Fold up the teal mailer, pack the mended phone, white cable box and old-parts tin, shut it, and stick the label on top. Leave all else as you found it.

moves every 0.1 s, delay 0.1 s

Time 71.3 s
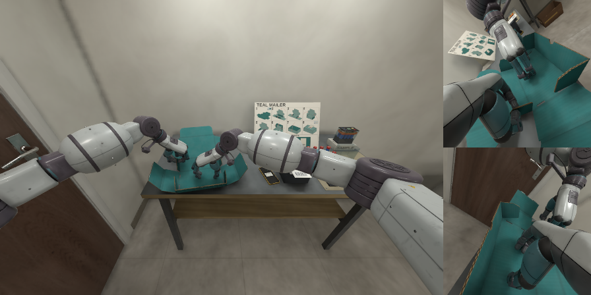C534 R481633384500599510401499511060t521518653i530598655m506598654e599573315 L443623401482595525404488476000t524454633i528434636m509445581e361571295 E500534

R501514501 L500508487517500503500m500499499
L500510488515500502500
Ri499499499 L499510492509500502500
L498509497503500501500
hold
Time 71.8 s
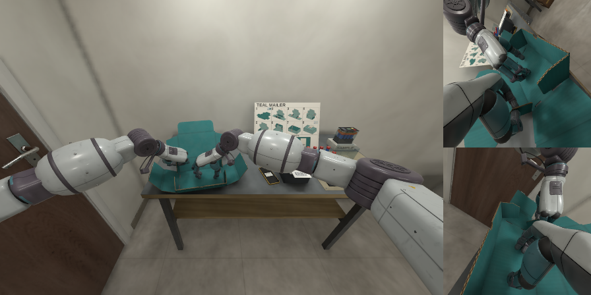C534 R482633384500599510401498511059t521518653i530598655m506598654e600574315 L444623396478584550404491474000t524454633i528434636m509444579e352574284 E500534

hold
L498509496503499502500
L498510491507499502500
Ri501500500 L498511490508499502500
Rt503501500 L498511491506499502500
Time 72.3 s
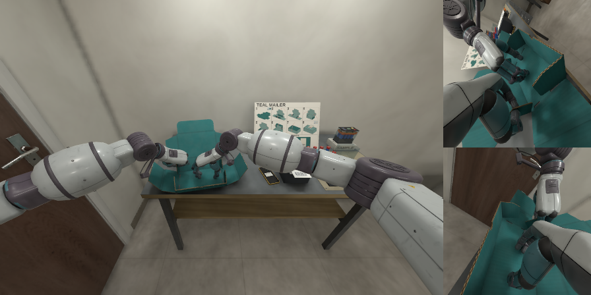C534 R481633384500599510401499512059t521518653i529598654m506598654e599573315 L444623394477580555404492473000t524454633i528434636m509444579e350575281 E500534

L499512492504499501500
Ri500500501 L499513492
L498513493498500501500e497499496
L499513493497500501500e499498499
L499512495496499500500
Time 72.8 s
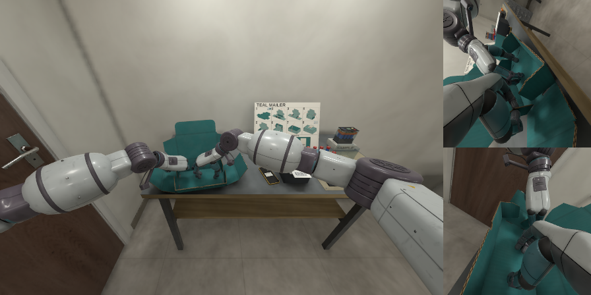C534 R482633384500599510401499512059t521518653i530598655m506598654e599574315 L445626390477576560404493472000t524455633i528434635m509444579e348576277 E500534

L498512495495499499500
L498511497494499499500
L498510498494500500500
Rt502501501i501501500 L498509498494500500500
L498509498494499500500
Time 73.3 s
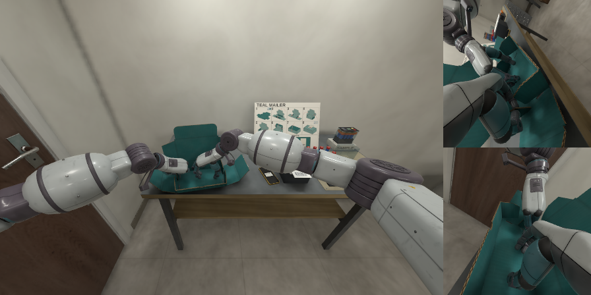C534 R482633384499599510401498511059t522518653i530597655m506598654e600574315 L445629387478581555404492473000t523454633i528434635m509444579e348576277 E500534

hold
hold
Ri500501500
hold
R501510500 Lt504488494i503515490
R501492500 L498509499t505484491i504519487
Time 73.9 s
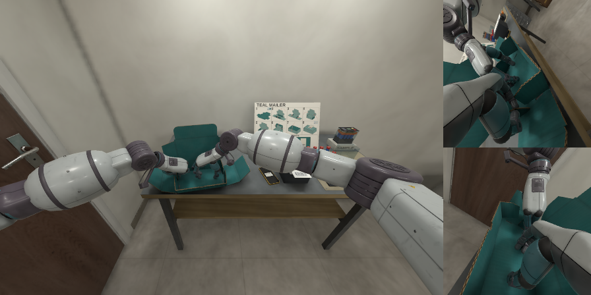C534 R482633384500599510401499512059t522518653i530598655m506598654e599573315 L445629386478583551404491473000t522454633i528434636m509444579e349575278 E500534

R501471501e506485501 Lt505483491
R502453502500501502500t500499500e508477502
R507451502498501503500t498499499e510480500 Lt505483492i504519488
R521467506494502507500e517495493
R535481511491503511500e525507485
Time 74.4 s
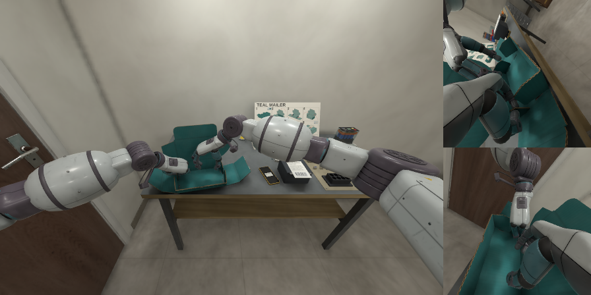C534 R484615384497600508401496513059t522518653i530598655m506598654e603566315 L446629386478583551404491473000t522454632i528434635m509444579e349575278 E500534

R543493513489503514500e525517482
R545496513489503514500e524518481
R545503512490505514500e523520479
R546510512492507514500e523523477
R547519512493508514500e522526475
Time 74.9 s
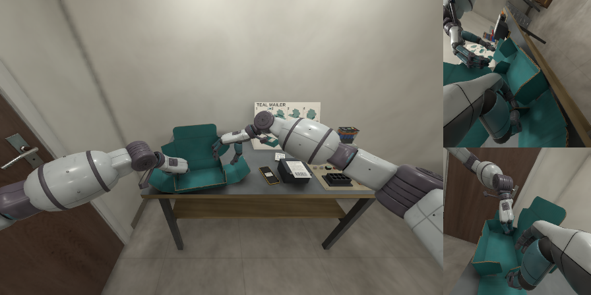C534 R505612389472596493406474522060t521518653i530598655m506598654e615573306 L446629386478583551404491473000t522454632i528435635m509444579e349575278 E500534

R547526512494509514500e519528474
R543532512495510512500e515527475
R537533511494510509500e511523479
R525516509491511505500e508509489
R514494508488512501500e508492498
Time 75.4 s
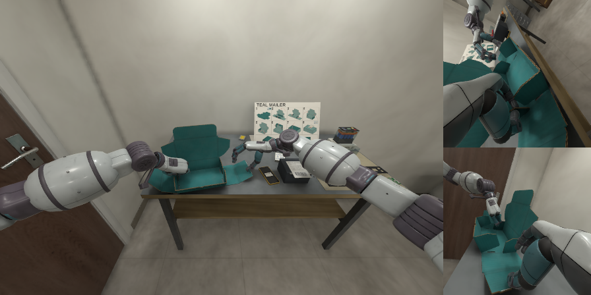C534 R527624394451586490419459541060t521518653i530598655m506598654e624586293 L446629385478583551404491473000t522454632i528435635m509444579e348575278 E500534

R508480508486512500500e509482501
R506481507486513500500
R503484504486513501500 L497508500
R501487499487513502500 Lt506483492
R497490495487513504500
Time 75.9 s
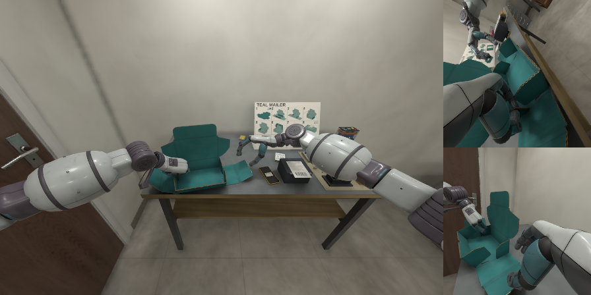C534 R530615396446581480432471568060t521518653i530598655m506598654e629579292 L446629385478583551404491473000t522454632i528435635m509444579e348575278 E500534

R493492491488513506500
R491495489489513507500
R490496488489514507500e515493487
R490496488489514507500
R490495488489513507500
